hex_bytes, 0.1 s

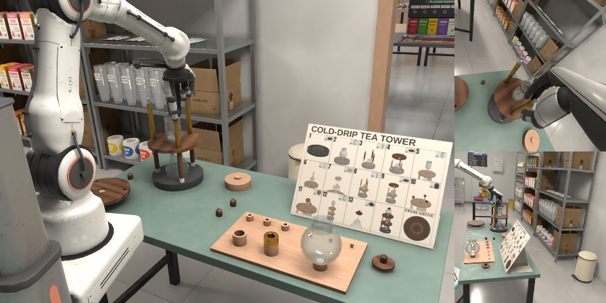R -204 436 1377, 0 100 2, -11 -2 99, 30, tips 22 41 176, 34 92 178, 9 92 178, -14 57 93, -30 56 84. Camera 731, -2 39 92, 100 5 0

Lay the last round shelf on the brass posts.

7FE8037758008008009AF8057B87FB80084380080084A800800800800800800800
